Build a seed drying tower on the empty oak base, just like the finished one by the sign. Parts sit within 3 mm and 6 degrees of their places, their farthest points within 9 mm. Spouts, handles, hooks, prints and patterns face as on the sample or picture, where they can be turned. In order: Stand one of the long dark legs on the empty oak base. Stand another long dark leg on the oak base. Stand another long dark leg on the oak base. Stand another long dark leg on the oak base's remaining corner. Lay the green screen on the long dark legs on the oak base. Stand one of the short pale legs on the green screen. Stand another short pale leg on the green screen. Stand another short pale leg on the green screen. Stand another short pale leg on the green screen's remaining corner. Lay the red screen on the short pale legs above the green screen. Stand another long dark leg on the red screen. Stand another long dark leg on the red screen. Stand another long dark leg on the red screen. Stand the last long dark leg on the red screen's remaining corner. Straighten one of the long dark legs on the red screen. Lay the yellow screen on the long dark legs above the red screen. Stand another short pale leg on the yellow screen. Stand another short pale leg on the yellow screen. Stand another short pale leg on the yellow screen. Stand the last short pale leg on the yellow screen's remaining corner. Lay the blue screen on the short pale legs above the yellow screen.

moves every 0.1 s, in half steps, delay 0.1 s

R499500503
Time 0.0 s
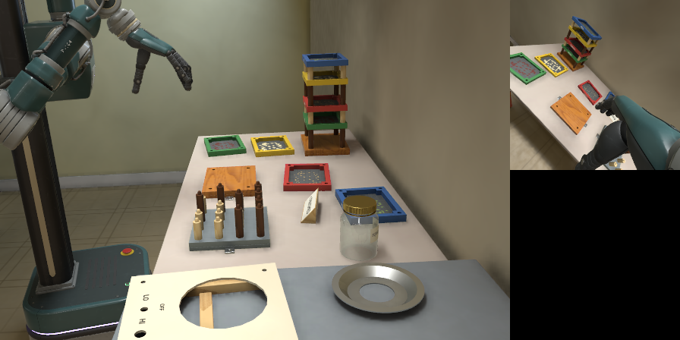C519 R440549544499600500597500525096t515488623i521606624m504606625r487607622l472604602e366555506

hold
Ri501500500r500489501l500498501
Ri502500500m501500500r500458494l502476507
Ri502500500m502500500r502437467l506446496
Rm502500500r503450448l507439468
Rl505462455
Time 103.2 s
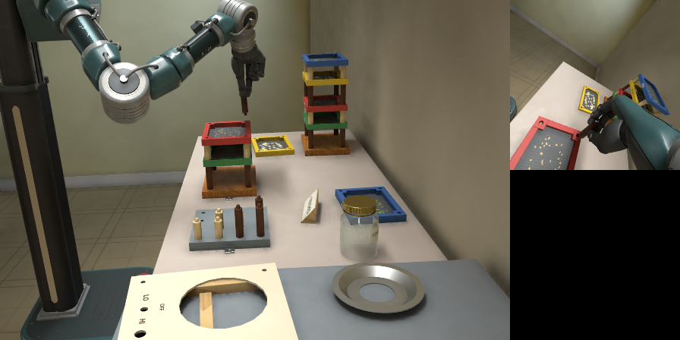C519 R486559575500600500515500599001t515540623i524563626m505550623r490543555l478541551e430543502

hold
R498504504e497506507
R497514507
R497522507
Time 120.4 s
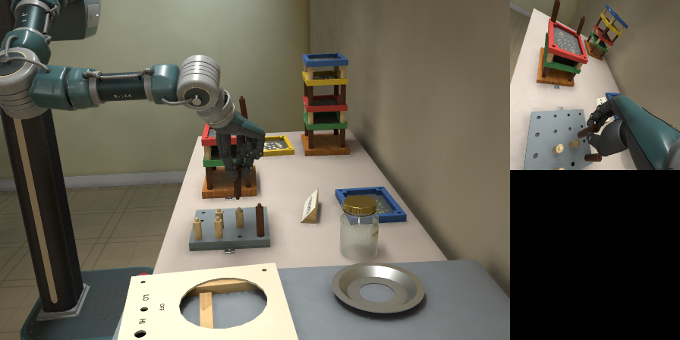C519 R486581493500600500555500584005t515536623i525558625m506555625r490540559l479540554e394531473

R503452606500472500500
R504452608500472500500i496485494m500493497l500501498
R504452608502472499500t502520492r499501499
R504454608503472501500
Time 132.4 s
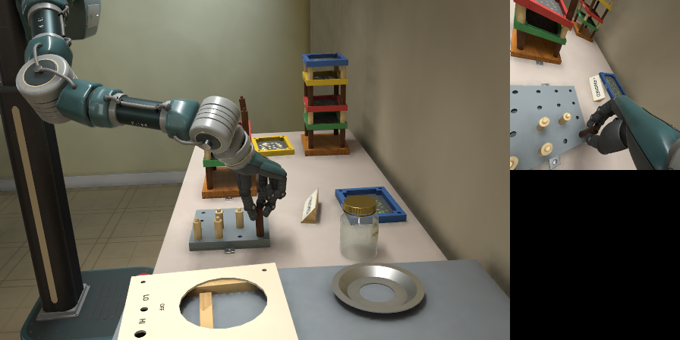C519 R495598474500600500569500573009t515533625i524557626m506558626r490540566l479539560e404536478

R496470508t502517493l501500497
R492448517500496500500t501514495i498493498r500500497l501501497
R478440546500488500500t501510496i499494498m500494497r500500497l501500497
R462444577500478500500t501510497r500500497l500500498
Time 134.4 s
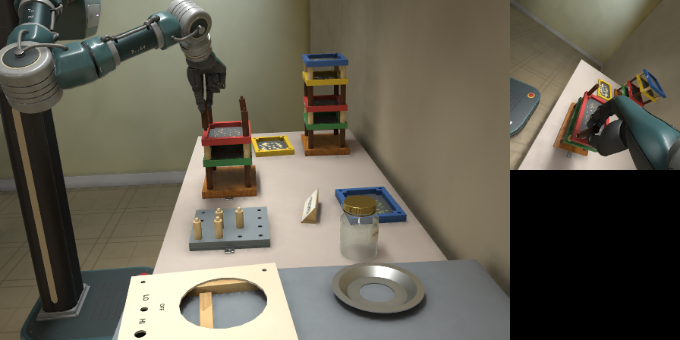C519 R464560539500600500515500599007t515535624i524556626m507558625r490543556l478541551e397529472

hold
hold
R499506506
R498514508
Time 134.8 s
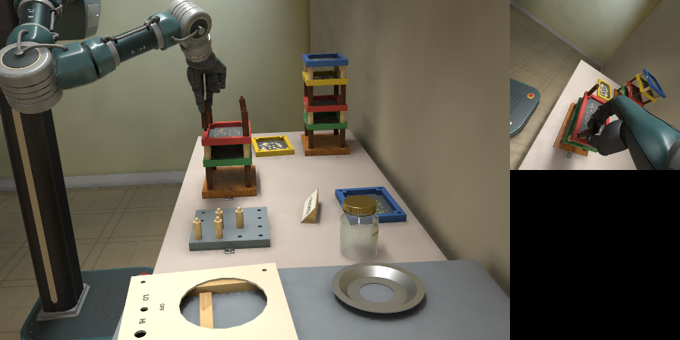C519 R464560539500600500515500599007t515535624i523556625m507558625r490543556l478541551e397529472

R498518508
R498516504
R497514502
R498514501
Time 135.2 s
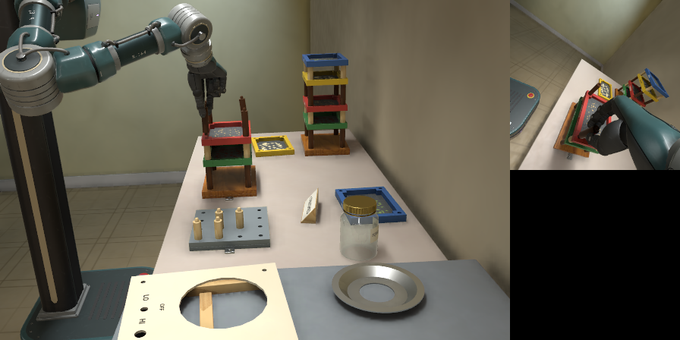C519 R464563540500600500515500599007t515535624i523557625m507558625r490543556l478541551e397531473

R498516501
R498516501
R497516499
R497514499
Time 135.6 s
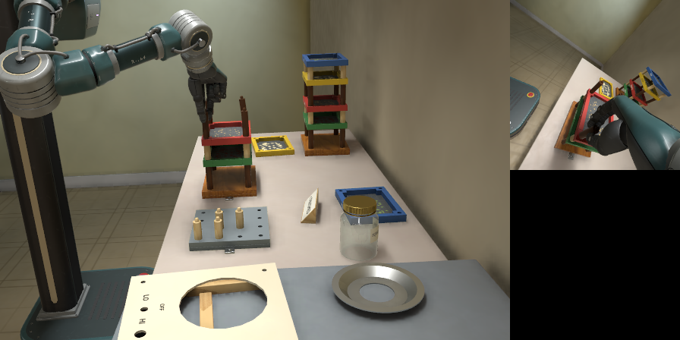C519 R464566540500600500515500599007t515535624i523556625m507558625r490543556l478541551e396531473

R497514499t501514495i499494498m499494497
Rt502516495i499494498m499493497
Rt502518494i499493498m499492497
Rt502517494m500492497
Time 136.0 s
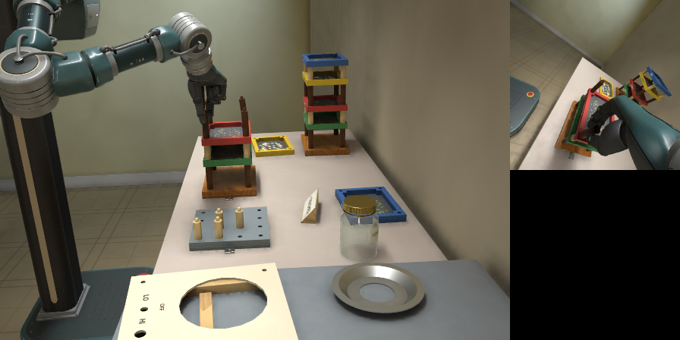C519 R464567540501600500515500599006t515535624i524555625m506558625r490543556l478541551e396531473

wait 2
R499506503
R499502503t501513496i499495498m500494498
Rt500504499i500498499m500498499
R498502504t500499500i500501500m500501500
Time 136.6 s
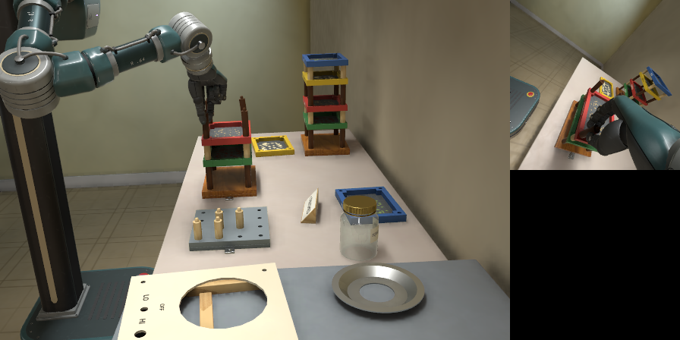C519 R464566540501600500515500599007t515535624i524556625m506558625r490543556l478541551e396532473

R498500504t500499500
Rt500499500i499502500m500502500
R498496501t500498500i500503500m500502500
R497490502t500495500i500508500m500506500r500499501l500499501
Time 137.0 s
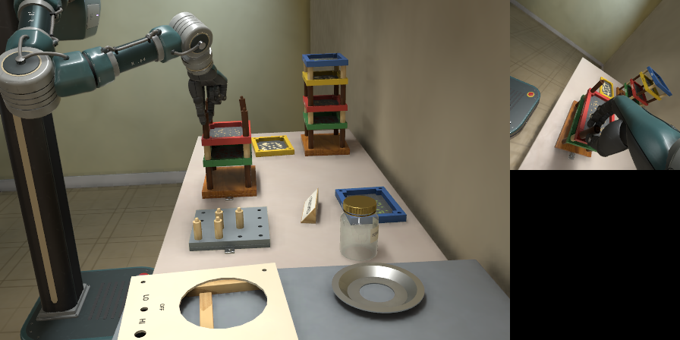C519 R464566540500600500515500599012t515533624i524558625m506561625r490543556l478541551e396532473

R497474502t500494500i500509500m500506500r500499502l501498503e504496499
R499456506t500496500i500506500m500504500r500498506l501498505
R512440521r500499504
R523436542r500497504
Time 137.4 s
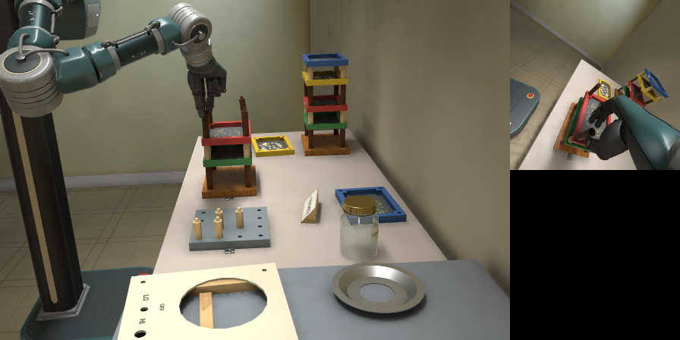C519 R465559541500600500515500599023t515527624i524566625m506566625r490541561l479539555e399530473

R537458567r500498503l500500502
R547488582r500499503
R551506588501500502500l500500502e581544571
R551510591r500500502l500500502
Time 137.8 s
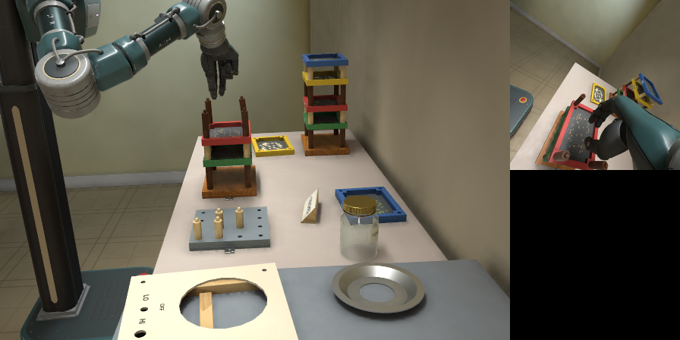C519 R473554556500600500515500599024t515527624i524566625m506566625r490539564l479539558e416536483

R548510588r500500502
R545510583r500501501
R537506567r500501501
R528504549
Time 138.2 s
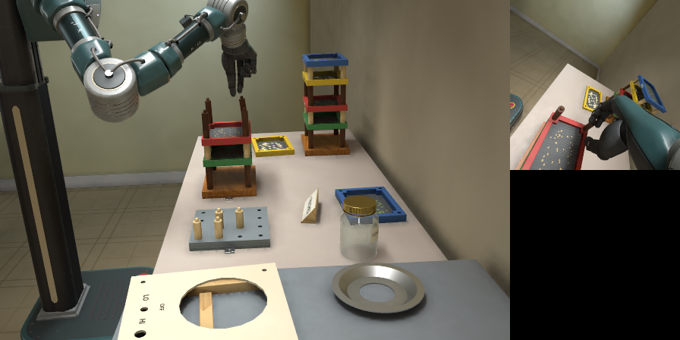C519 R483556572499600500514500599024t515527624i524566625m506566625r490540566l478539559e428541497

R512502526
hold
R497500502
hold
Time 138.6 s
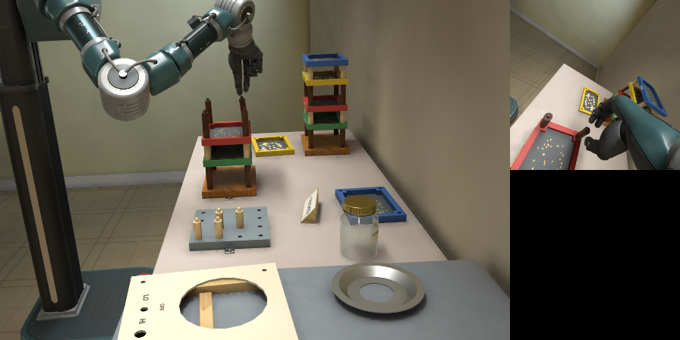C519 R485557575500600500515500599024t515527624i524566625m506566625r490540566l478539559e430541499

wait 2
R496516505
R494534506t500503500i500498500m500498500
R496544505t500505500i500496500m500496500
R501538502i500496500
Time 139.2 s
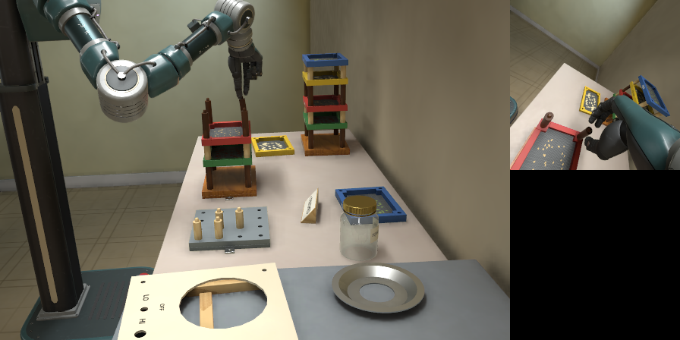C519 R484561576500600500515500599021t515529624i524565625m506565625r490540566l478539559e428543500

R501526502t500504500i500495500m500496500
Rt500504500i500495500m500496500
Rt500504500i500495500m500496500
Rt500504500i500496500m500496500
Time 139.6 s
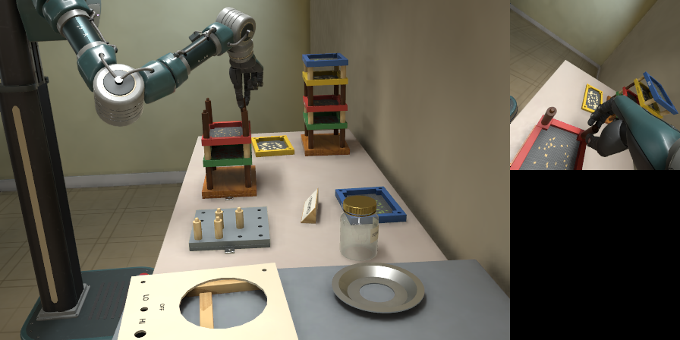C519 R485565576500600500514500599011t515534624i524559625m506560625r490540566l478539559e427544500

Rt500504498i499499499m500499499
Rt501511496i499496498m500496498r500500498l501500498
Rt502517493i498493497m499493496r500500497
R501498502t502517494m499492496l501501497
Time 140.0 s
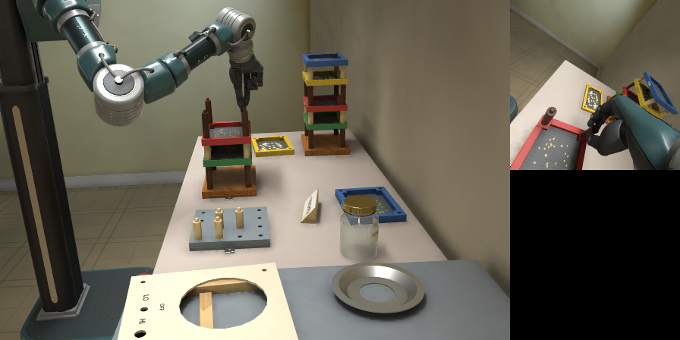C519 R485565576500600500514500599008t515535624i524558625m506560625r490540565l479539558e427544500

R507498500i498492497m499491496r500500497
R509504499t501515495r500500497l500500498
R506512498t500512496i499493498m500493497r500500497l500500498
R500514500t500509497i499495498m501494498r500500497l500500498
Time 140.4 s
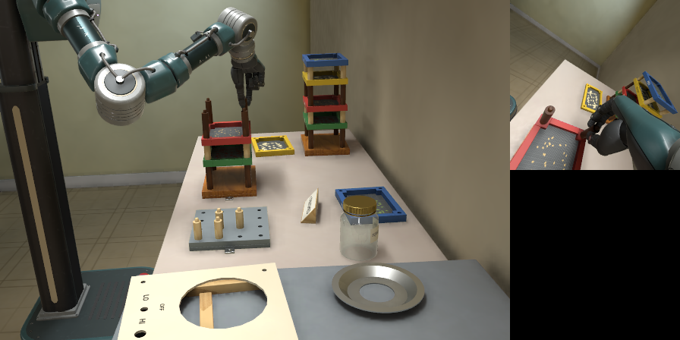C519 R486566575500600500515500599006t516537623i523557625m505559625r491540561l479540555e428544500

R498512501t500510497r500500497l500501498
Rt500512496i499494498m500493497l500501498
Rt500514495m500492497r499501498l500501498
Rt500515495i499493498
R497510499m500492497l500501499
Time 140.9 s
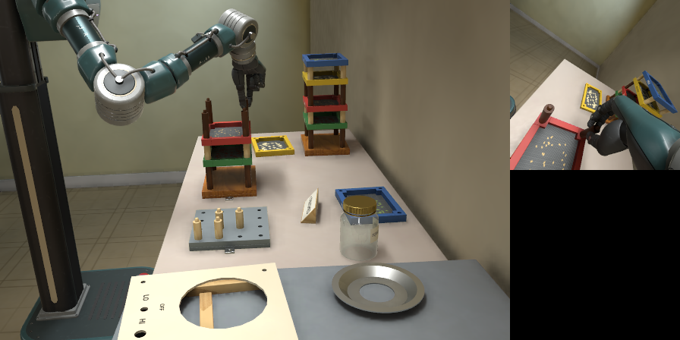C519 R486566576500600501515499599006t516536623i524556625m506559624r490541557l478541552e428544500

Rr500501499l500501499
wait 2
R498506501t499515495r500502499
R498504501t499511496i499495498m499494497r500501500
R498502501t500504499i500498499m500498499
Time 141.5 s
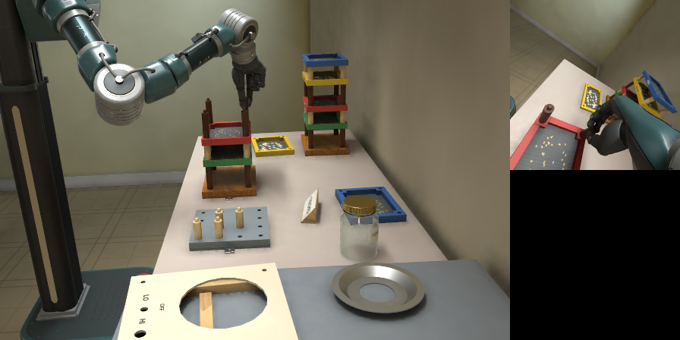C519 R487566576500600500515500599006t516536624i524556625m506559625r490543556l478542551e428544500

R497502502t500499500i500501500m500501500r500499500
Rt500499500r500499500
Rt500498500i500502500m500502500
Rt500498500i500503500m500502500
Rt500495500i500507500m500505500r500500502l500499501
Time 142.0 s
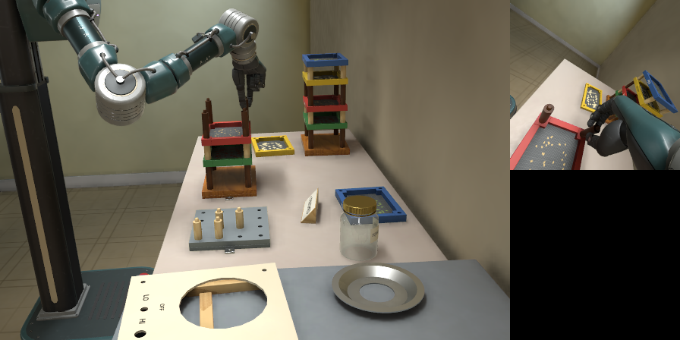C519 R486566576500600500515500599011t516534624i524559625m506561625r490541556l478542551e428544500

R498498501t499495500m500505500
Rr500499505l501498505
Rt499497501i499502501m500501501l500499503
Rl501499506
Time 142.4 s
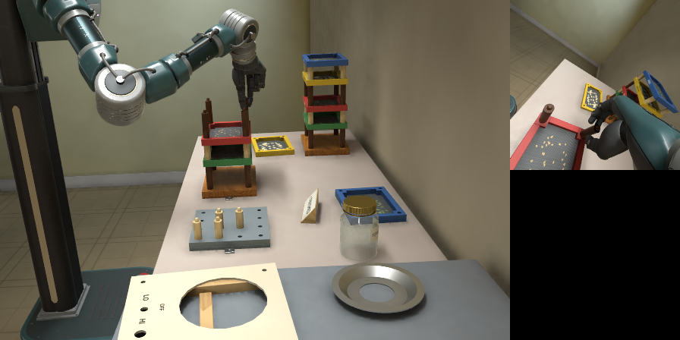C519 R486566575500600500515500599022t515529624i524565625m506566625r490541560l478540554e428544500

Rt500499500r500500502
R498486501r500500502l501499504
R498462504r500500502
R504444514500508500500r500500502
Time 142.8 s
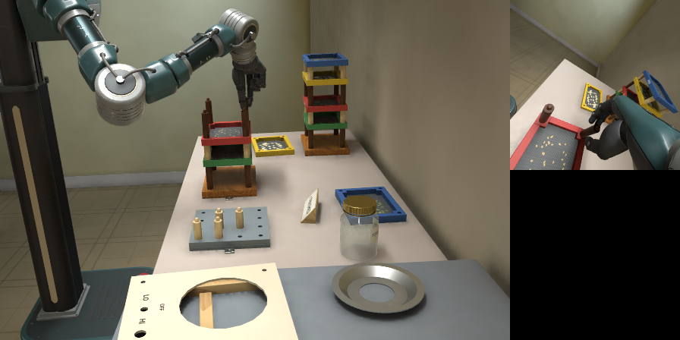C519 R486565575500600500515500599023t515528624i523566626m506566626r490540563l479539559e429543500

R512442533502518499500r500500502
R519462550502530499500r500500502
R524494561501536497500e516518549
R522516559501534497500
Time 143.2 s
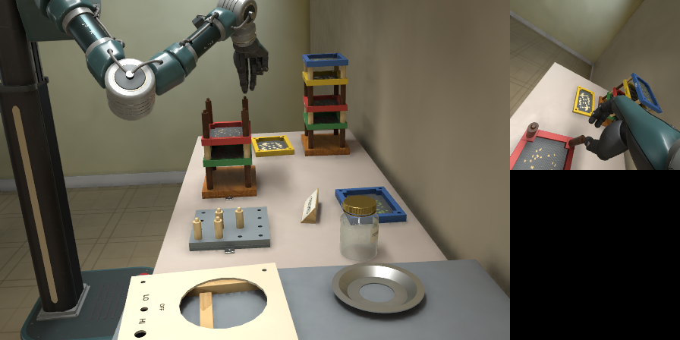C519 R489555582501600501529499596023t515528624i523566626m506566626r490540566l479539560e434543506

R518520548502528499500
R510512529502518499500
R503506512
hold
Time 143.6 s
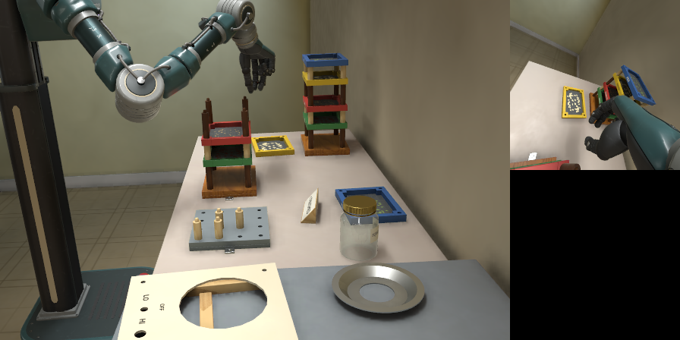C519 R493559590502600501544498590023t515528624i523566626m506566626r490540566l479539560e434546512

hold
hold
B500501501
B494506510
B483516526
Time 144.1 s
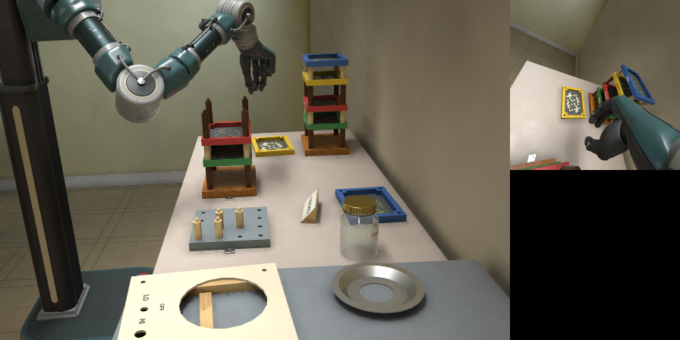C519 R493559591502600501544498590023t515528624i523566626m506566626r490540566l479539560e434546513

B470528544
R491496508499500498500 B461536557
B457540562
B459537560
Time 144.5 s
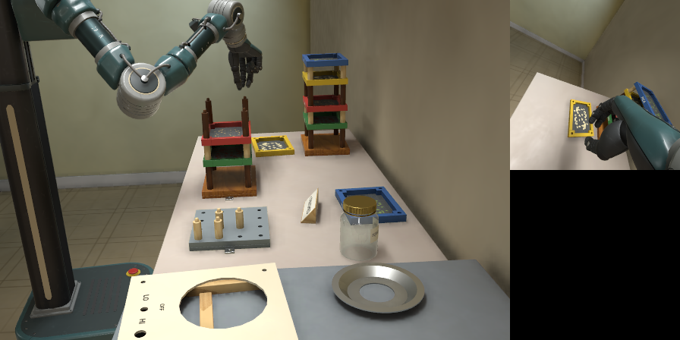C519 R478559616502600502533498595023t515528624i523566626m506566626r490540566l479539560e428546535

B466531549
B478520533
hold
hold
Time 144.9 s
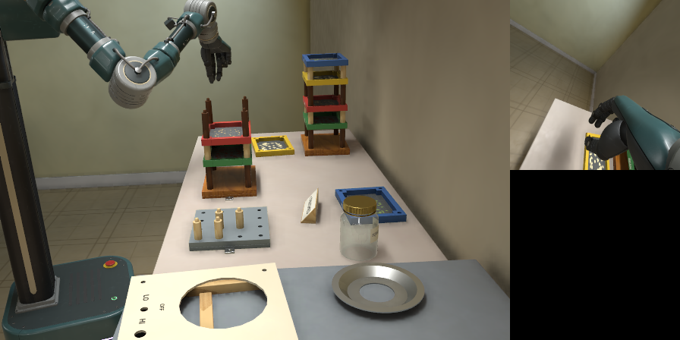C519 R459559640502600501521498598023t515528624i523566626m506566626r490540566l479539560e422546549

hold
hold
hold
hold
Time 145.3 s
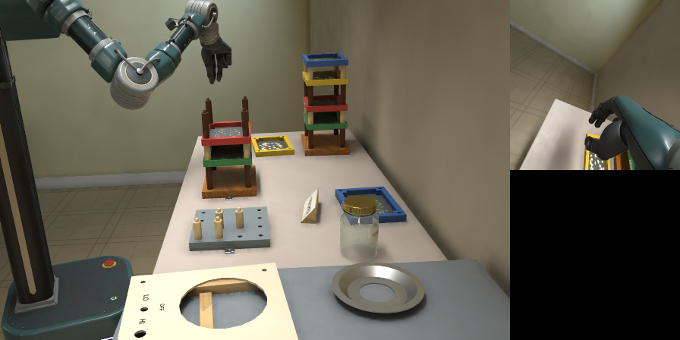C519 R461559638502600502521498598023t515528624i523566626m506566626r490540566l479539560e423546548

hold
hold
hold
R504506501500508500500
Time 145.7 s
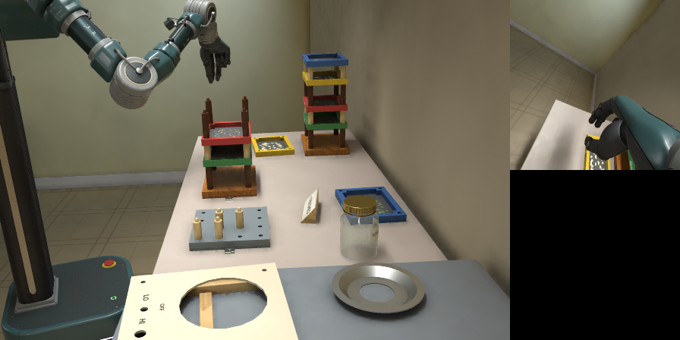C519 R460559639502600502521498598023t515528624i523566626m506566626r490540566l479539560e422546549

R512514498501518497500
R520522497501528497500
R526528495501534497500
R530532494501538497500
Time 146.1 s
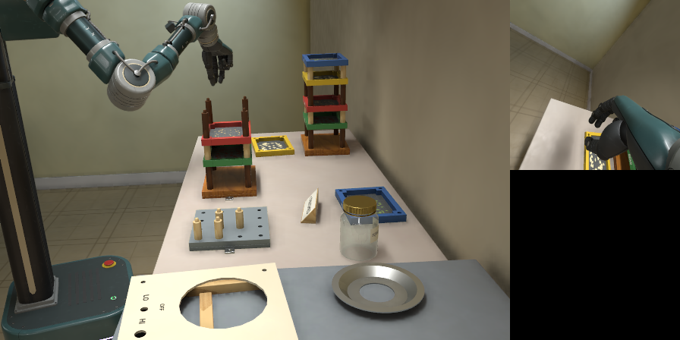C519 R463562638503600502534497594023t515528624i523566626m506566626r490540566l479539560e420548548

R530532494503540497500
R530532494503540497500
R530532496501540497500
R530532496501538497500
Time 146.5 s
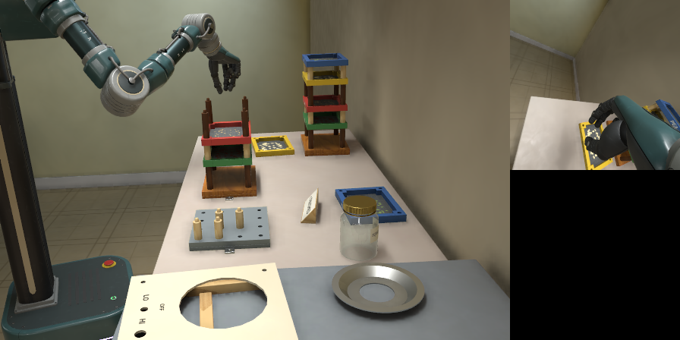C519 R470568637505600503558494581023t515528624i523566626m506566626r490540566l479539560e415552550

R530532496501538497500
R530532494501540497500
R530532494501540497500
R528532495502538495500
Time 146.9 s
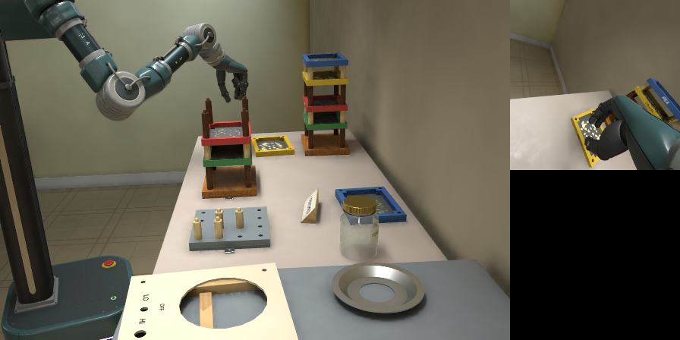C519 R477575636507600503578493563023t515528624i523566626m506566626r490540566l479539560e411556554

R530532496502538495500
R530532496501540497500
R530534496501540497500
R528538495501540497500
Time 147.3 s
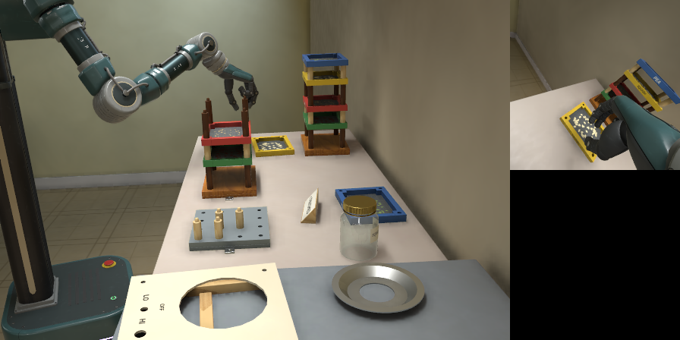C519 R483581635509600503591490540023t515528624i523566626m506566626r490540566l479539560e408558561

R528544495501538497500e497504527
R525566498501532497500e507498514
R520584497501526496500e515492501
R511584496499516498500e508494499
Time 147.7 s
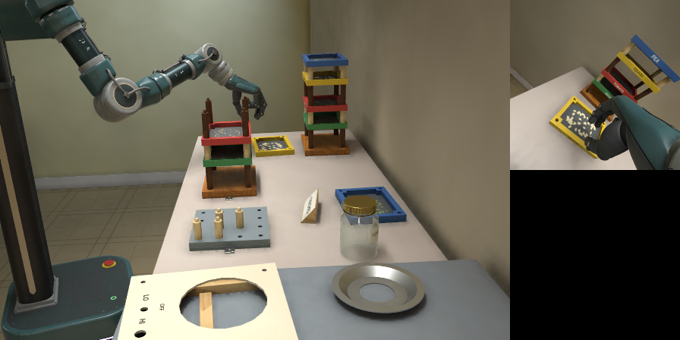C519 R489592634511599501598489516023t515528624i523566626m506566626r490540566l479539560e408558564

R504560499501508497500e501498504
R498532501
R496512501500500500500
hold
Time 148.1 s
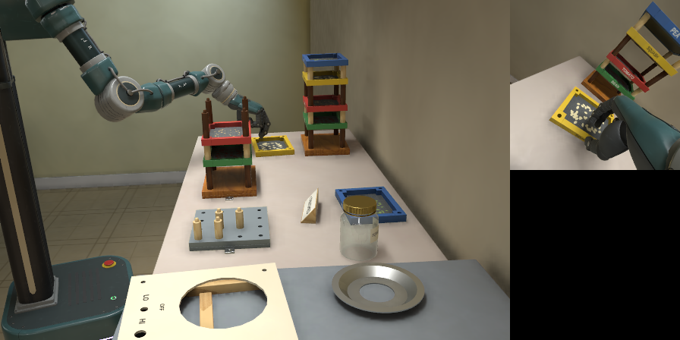C519 R491603634512599501599488511023t515528624i523566626m506566626r490540566l479539560e408558564

hold
hold
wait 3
R500498500
hold
